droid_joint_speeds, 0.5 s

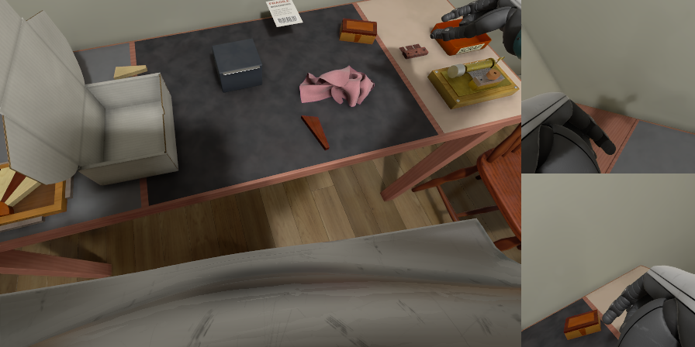R joints -20 128 -21 116 135 32 54, 520 -420 222, 58 58 -57, 71 -71 0, 24, tips 15 19 124, 15 74 125, 6 44 74. L joints 17 100 16 97 76 -82 74, 463 566 416, 33 -18 -93, -50 -87 -1, 17, tips 15 -24 124, 15 -69 126, 6 -44 74. Torso joints 306. Base. Head -9 66. Camera 128 -8 538, 41 -6 -91, -15 -99 0

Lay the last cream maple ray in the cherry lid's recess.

[0.01, 0.01, -0.01, 0.01, 0.01, 0.01, 0.00, 0.75, 0.000, 0.000, 0.000, 0.000, 0.000, 0.000, 0.000, 0.000, 0.000, 0.02, -0.02, 0.00, 0.00, -0.01, -0.01, -0.01, 0.82, 0.000, 0.000, 0.000, 0.000, 0.000, 0.000, 0.000, 0.000, 0.000, 0.000, 0.125, -0.270, -0.248, 0.00, 0.00]
